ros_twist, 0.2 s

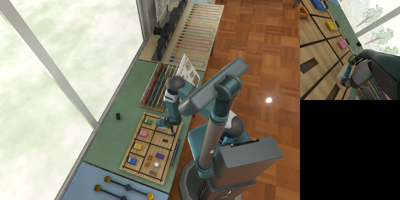R 356 322 864, 24 -10 -97, 41 91 1, 30, tips 15 16 124, 15 77 125, 6 45 63. Base. Camera -331 365 2203, 58 0 -82, -17 -98 -12

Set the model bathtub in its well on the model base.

twist: {linear: {x: 0.016, y: -0.190, z: -0.055}, angular: {x: -0.02, y: -0.02, z: -0.31}}
gripper: {position: 0.014}
thumb: {thumb_x: 0.000, thumb_y: 0.000, thumb_z: 0.000}
index: {index_x: 0.000, index_y: 0.000, index_z: 0.000}
middle: {middle_x: 0.000, middle_y: 0.000, middle_z: 0.000}
cmd_vel: {linear: {x: 0.000, y: 0.000}, angular: {z: 0.00}}
